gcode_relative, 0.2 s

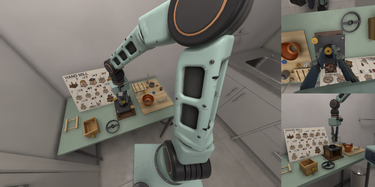R 364 250 170, 0 -1 -100, -48 88 -1, 24. Base. Camera -3 135 690, 64 0 -77, 0 -100 0

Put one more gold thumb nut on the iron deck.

G91 G1 X-25.0 Y29.0 Z-13.7 A0.3 B0.1 C15.7 S0.5
